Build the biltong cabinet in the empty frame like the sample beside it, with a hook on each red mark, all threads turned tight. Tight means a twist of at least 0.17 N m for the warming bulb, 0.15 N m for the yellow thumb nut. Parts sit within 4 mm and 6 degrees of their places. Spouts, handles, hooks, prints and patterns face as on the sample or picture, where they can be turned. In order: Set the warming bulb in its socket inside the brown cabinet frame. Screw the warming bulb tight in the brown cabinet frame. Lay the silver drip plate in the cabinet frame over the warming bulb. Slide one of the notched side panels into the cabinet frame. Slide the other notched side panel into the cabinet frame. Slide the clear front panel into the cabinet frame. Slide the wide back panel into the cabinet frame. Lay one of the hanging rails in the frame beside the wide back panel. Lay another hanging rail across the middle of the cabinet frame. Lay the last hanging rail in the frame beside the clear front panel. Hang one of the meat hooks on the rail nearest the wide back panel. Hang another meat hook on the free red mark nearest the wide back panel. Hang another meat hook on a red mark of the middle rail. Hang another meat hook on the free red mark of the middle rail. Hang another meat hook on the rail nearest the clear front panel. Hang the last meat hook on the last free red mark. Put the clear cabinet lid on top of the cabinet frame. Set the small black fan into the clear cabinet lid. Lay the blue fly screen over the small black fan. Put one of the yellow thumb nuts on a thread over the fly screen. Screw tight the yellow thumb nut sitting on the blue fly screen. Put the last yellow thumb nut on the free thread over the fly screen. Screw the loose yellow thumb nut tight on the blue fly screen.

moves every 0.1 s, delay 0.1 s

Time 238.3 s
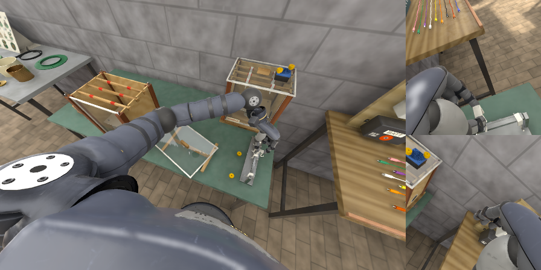C556 R619537305500600500536500593096t515488623i521606624m504606625r487607622l472604602e616503203 L556622315491595471404500529005t515467624i516439625m506455562r490458556l478458551e461592329 E521556

L476453518499492501500e477477514
L473457520500491500500
L469461523500490500500
L466464525500490500500
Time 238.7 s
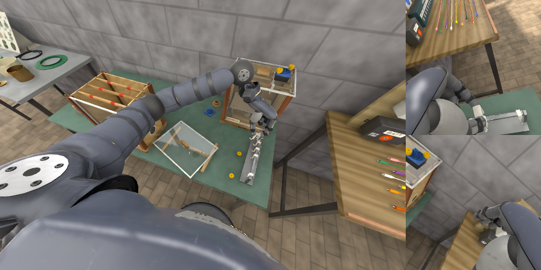C556 R619537305500600500536500593096t515488623i521606624m504606625r487607622l472604602e616503203 L546602323495595470401500516005t515467624i516439625m506455562r490457556l478458550e451583334 E521556

L463468527500489500500
L461471528499489500500
L460474529499489501500
L459477528500488501500
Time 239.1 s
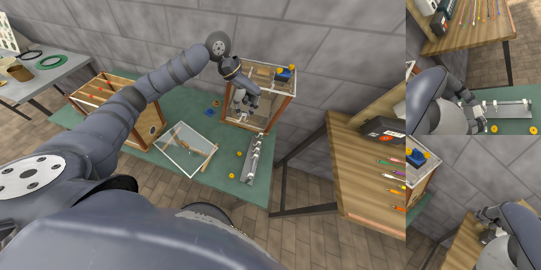C556 R619537305500600500536500593096t515488623i521606624m504606625r487607622l472604602e616503203 L531588334501595469400501500005t515467624i516439625m506455562r490457556l478458550e436577336 E521556

L457480528500488500500
L456482528500488500500
L454485528500488500500
L454487528500488500500e464488489
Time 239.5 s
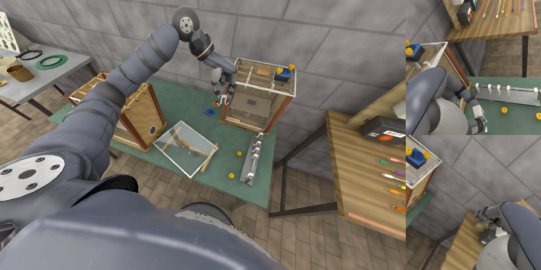C556 R619537305500600500536500593096t515488623i521606624m504606625r487607622l472604602e616503203 L513579346506595470402500481005t515467624i516439625m506455562r490457556l478458550e421572335 E521556

L453490528500487501500
L453492527500487501500
L452494527500487500500
L451496526500487500500
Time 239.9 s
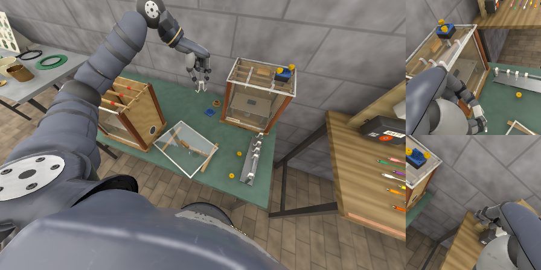C556 R619537305500600500536500593096t515488623i521606624m504606625r487607622l472604602e616503203 L493574359512595471407500463005t515467624i516439625m506455562r490457556l478458550e406568329 E521556

L451498526500487500500
L451499526500488500500
L451501525500488501500
L451502524500487501500
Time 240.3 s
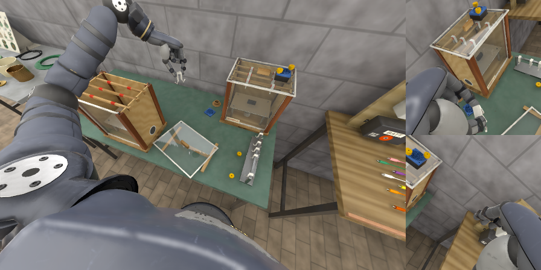C556 R619537305500600500536500593096t515488623i521606624m504606625r487607622l472604602e616503203 L472573370517595474416501446005t515467624i516439625m506455562r490457556l478458550e394566321 E521556

L451503524500487500500
L450503524500488500500e484491486
L450504523500489500500e486491487
L450504522500489500500
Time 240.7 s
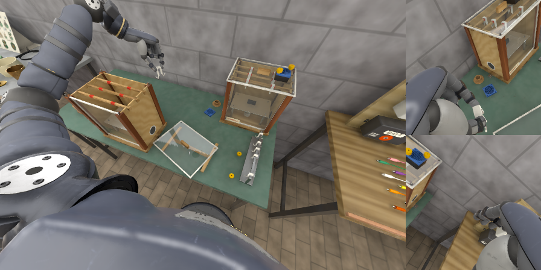C556 R619537305500600500536500593096t515488623i521606624m504606625r487607622l472604602e616503203 L450574381522595477428500431005t515467624i516439625m506455562r490457556l478458550e386563315 E521556

L449505521500489501500
L449504520500489501500t502489497
L449504519500489500500
L448505517501490500500
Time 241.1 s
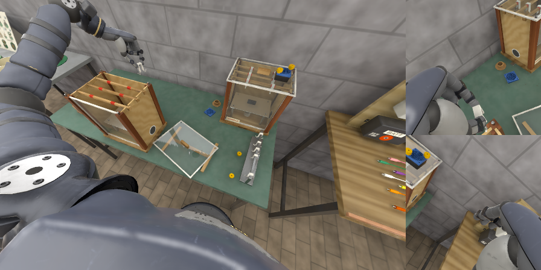C556 R619537305500600500536500593096t515488623i521606624m504606625r487607622l472604602e616503203 L428576391525595481440500420005t515467624i516439625m506455562r490457556l478458550e382560311 E521556

L447506514501491501500
L446506510500491501500
L447507503500492500500
L448509498500493500500
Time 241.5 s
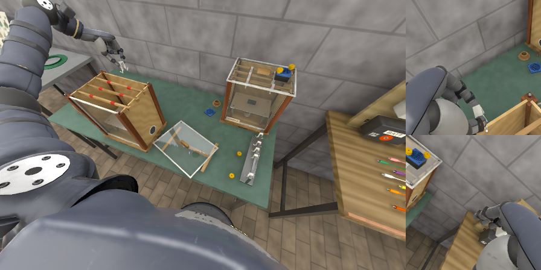C556 R619537305500600500536500593096t515488623i521606624m504606625r487607622l472604602e616503203 L405578397528595485452500412005t516467624i516439625m506455562r490457556l478458550e382559310 E521556

L455513496500494501500
L464516496500495501500
L478516498500497501500
L490514499500498500500
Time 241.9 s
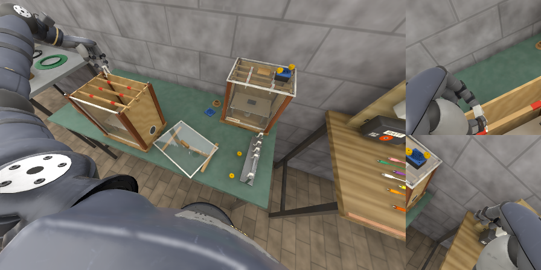C556 R619537305500600500536500593096t515488623i521606624m504606625r487607622l472604602e616503203 L386583396529595487460500408005t516467624i516439625m506455562r490457556l478458550e379558308 E521556

L497508500
L499502500
hold
hold
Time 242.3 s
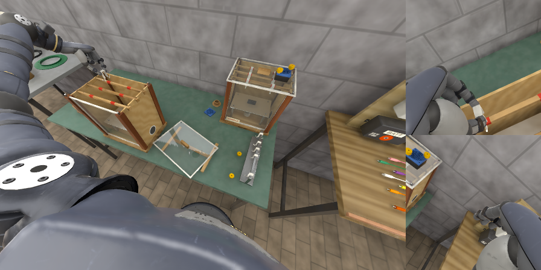C556 R619537305500600500536500593096t515488623i521606624m504606625r487607622l472604602e616503203 L383587396529595488462500408005t516467624i516439625m506455562r490457556l478458550e379559307 E521556

L500501500501500500500
L500503500502499501500
L499505500502498501500
L499506500
L499506500
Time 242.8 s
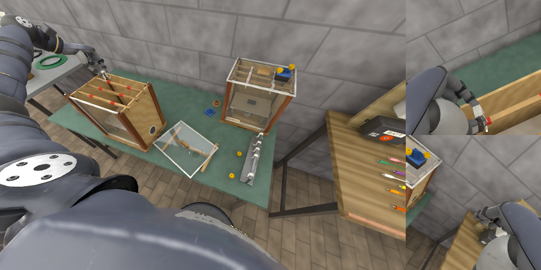C556 R619537305500600500536500593096t515488623i521606624m504606625r487607622l472604602e616503203 L383588396528595490463501407005t516467624i516439625m506455562r490457556l478458550e377559305 E521556

L500506500
L500506500
L500505500
L500505500
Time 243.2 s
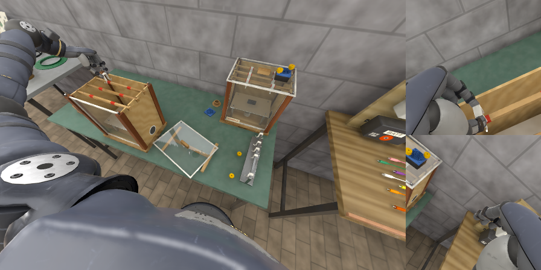C556 R619537305500600500536500593096t515488623i521606624m504606625r487607622l472604602e616503203 L383591396528595491463502407005t516467624i516439625m506455562r490457556l478458550e377559304 E521556

L500505500e499497498
L500506500
L500505500
L500506499
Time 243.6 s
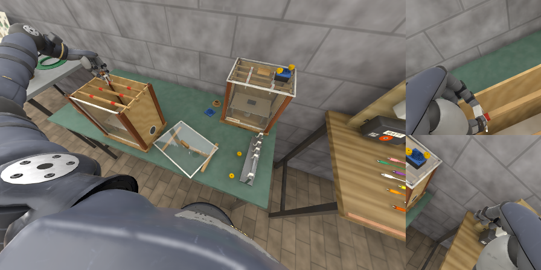C556 R619537305500600500536500593096t515488623i521606624m504606625r487607622l472604602e616503203 L383594396529595491464502407005t516467624i516439625m506455562r490457556l478458550e377559304 E521556

L500506500
L500505500
L501505500
L500506500
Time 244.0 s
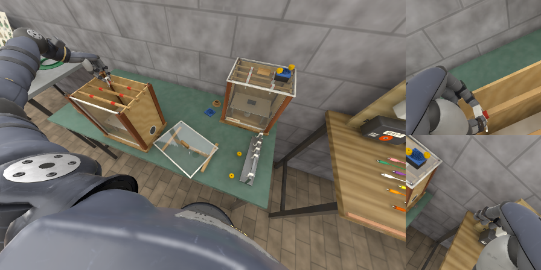C556 R619537305500600500536500593096t515488623i521606624m504606625r487607622l472604602e616503203 L383596396529595491463502407005t516467624i516439625m506455562r490457556l478458550e377560303 E521556

L500506500
L500505500
L500505500
L500506500
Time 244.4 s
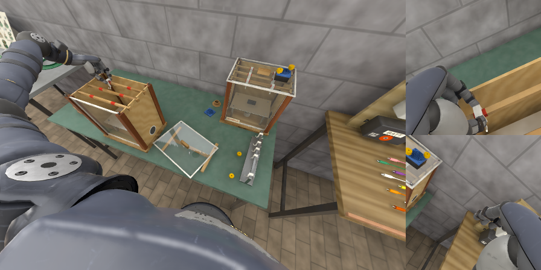C556 R619537305500600500536500593096t515488623i521606624m504606625r487607622l472604602e616503203 L383599396528595491463502407005t516467624i516439625m506455562r490457556l478458550e377560303 E521556

L500506500
L500504500
hold
hold
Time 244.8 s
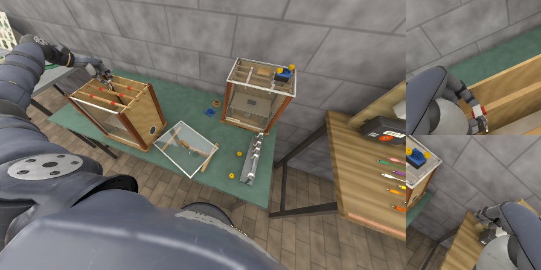C556 R619537305500600500536500593096t515488623i521606624m504606625r487607622l472604602e616503203 L383601396529595491464502407005t516467624i516439625m506455562r490457556l478458550e377561303 E521556

Lt500495498i501506498
L500501500t500501500i500501500
L500500500t500502500i500498500
Lt500502500i499497500
Lt500503500i500497500
L500499499
Lm500501504r500500503l501502503
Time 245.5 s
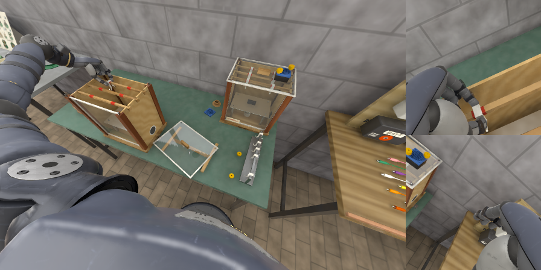C556 R619537305500600500536500593096t515488623i521606624m504606625r487607622l472604602e616503203 L383601396528595491463502407010t516470624i516436625m506455562r490457556l478458550e377561303 E521556

Lt499501500i499499500m500501506r500501503l500501503
L500498500t499504500i499496500m500500506r500502507l501502506
L500491500t499512500i499488500m500500505r500501504l500501503
L502483501m500499504
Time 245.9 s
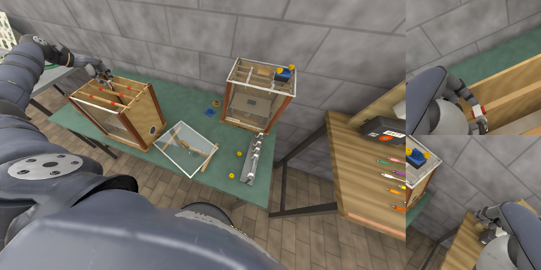C556 R619537305500600500536500593096t515488623i521606624m504606625r487607622l472604602e616503203 L383600396528595491464502407013t515472624i515434626m506456568r490459559l478459554e376561303 E521556

L508479503501501500500m500500502r500500502l500500502
L518480505500503500500m500501504
L531484510500505501500r500500502
L541489514500507501500r500500502l501500502
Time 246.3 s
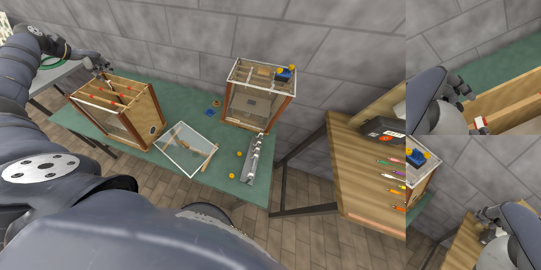C556 R619537305500600500536500593096t515488623i521606624m504606625r487607622l472604602e616503204 L386593397528595490462502408029t515483624i515423626m506456572r490459563l478460557e378560305 E521556

L549495516501508501500
L552497516501509502500r500500502
L554498512501511502500r500501501l500501501
L555498507501512502500
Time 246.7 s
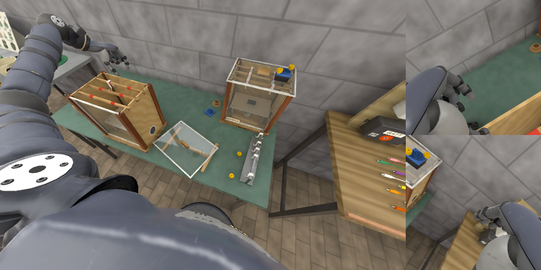C556 R619537305500600500536500593096t515488623i521606624m504606625r487607622l472604602e616503203 L406590403525596488451502413029t515484624i515423626m506457574r490459565l479460559e384563313 E521556

L556498502502512502500
L556498497502512502500e513503512
L555498492501513502500e512502510
L554498489502514501500
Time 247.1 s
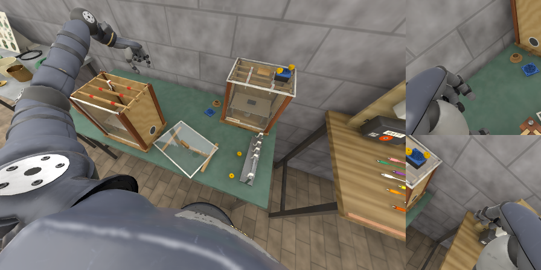C556 R619537305500600500536500593096t515488623i521606624m504606625r487607622l472604602e616503203 L430589405519597486436502423029t515484624i515423626m506457574r490460566l478461560e392565320 E521556

L554498487502515501500
L554498484502515502500
L553498482502515502500
L552498480502515501500
